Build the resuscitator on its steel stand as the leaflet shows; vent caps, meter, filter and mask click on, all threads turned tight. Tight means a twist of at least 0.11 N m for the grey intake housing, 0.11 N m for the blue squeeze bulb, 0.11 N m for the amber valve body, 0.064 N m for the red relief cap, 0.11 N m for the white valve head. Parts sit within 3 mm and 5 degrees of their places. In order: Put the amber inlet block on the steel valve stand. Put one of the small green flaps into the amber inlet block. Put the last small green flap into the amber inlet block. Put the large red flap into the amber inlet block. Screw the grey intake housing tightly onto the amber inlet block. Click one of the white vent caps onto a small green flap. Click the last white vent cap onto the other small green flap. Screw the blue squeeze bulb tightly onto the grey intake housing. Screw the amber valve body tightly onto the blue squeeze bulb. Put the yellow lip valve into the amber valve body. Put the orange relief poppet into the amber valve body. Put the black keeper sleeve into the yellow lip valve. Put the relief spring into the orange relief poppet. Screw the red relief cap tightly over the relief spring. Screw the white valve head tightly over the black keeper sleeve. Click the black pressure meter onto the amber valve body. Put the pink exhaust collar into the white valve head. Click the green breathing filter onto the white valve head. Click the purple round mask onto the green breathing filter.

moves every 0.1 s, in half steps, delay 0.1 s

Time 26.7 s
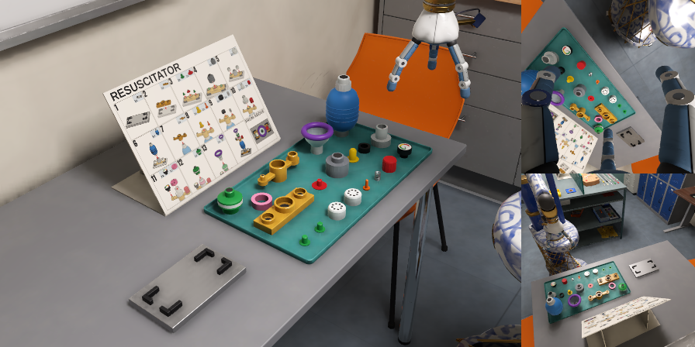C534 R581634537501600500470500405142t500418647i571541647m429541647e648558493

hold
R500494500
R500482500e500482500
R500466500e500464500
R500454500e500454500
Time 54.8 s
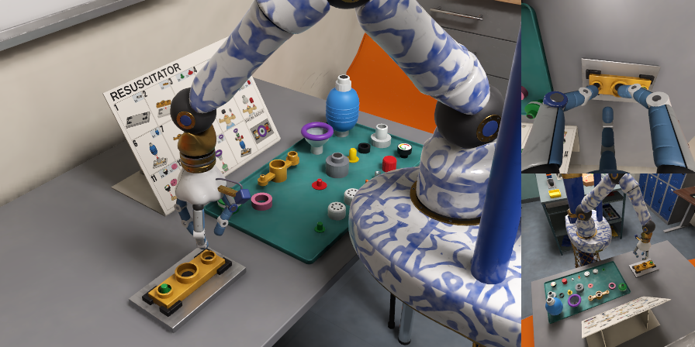C534 R470675471500600500410500456034t500475646i522512646m478512646e527554458

R592508564
R592510564e529478532
R590514563501502498500
R590518563
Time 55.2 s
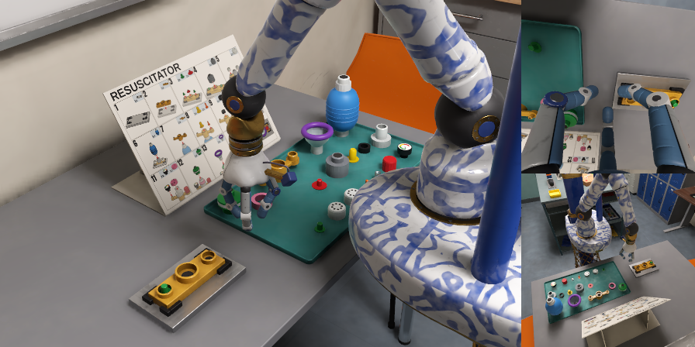C534 R490676484500600499410500456034t500475646i522512646m478512646e535547466

R589524564
R588528563
R584536558
R575540553
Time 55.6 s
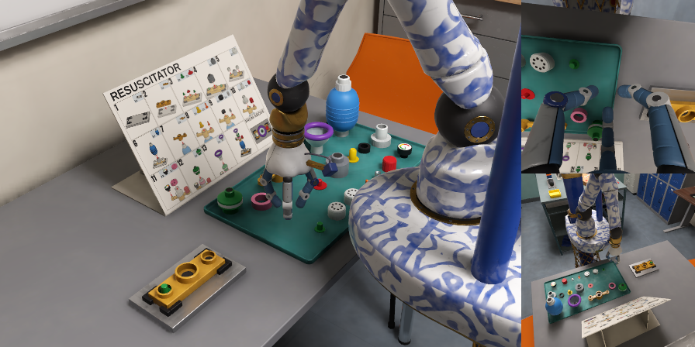C534 R510681497500600499410500457034t500475646i522512646m478512646e539545476

R562544544
R545544533
R524540518
R510534507
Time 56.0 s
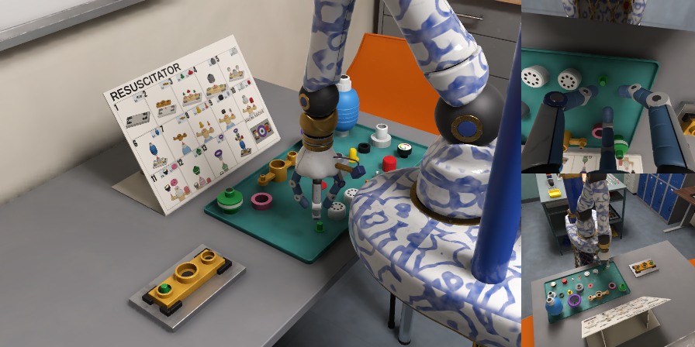C534 R523690506500600499410500457034t500475646i522512646m478512646e537549491

R503522502
R502514501
R500506500
hold
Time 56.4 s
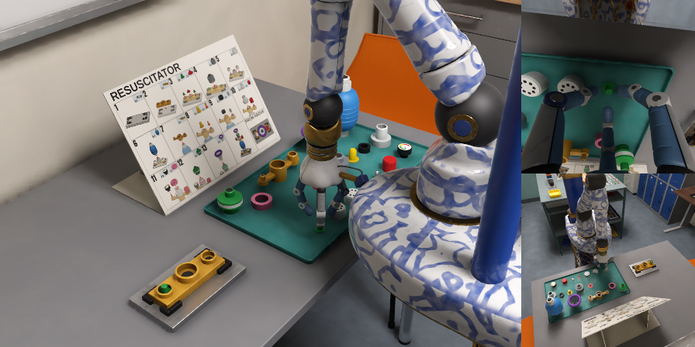C534 R525696507501600499410500457034t500475646i522512646m478512646e535553497

hold
hold
R500504500t500504500i496498500m504498500
R498510499
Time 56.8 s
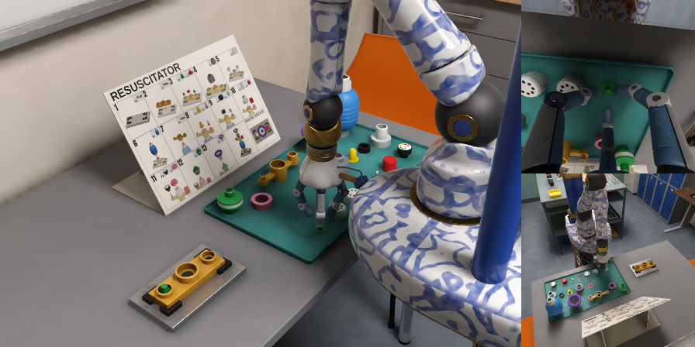C534 R524696507500600500410500457034t500475646i522512646m478512646e534553497

R498518499t500504500i496498500
R500520500500502500500t500504500i496498500m504498500
R500518500t500504500i496498500m504498500
R500514500500500500500t500504500i496498500m504498500
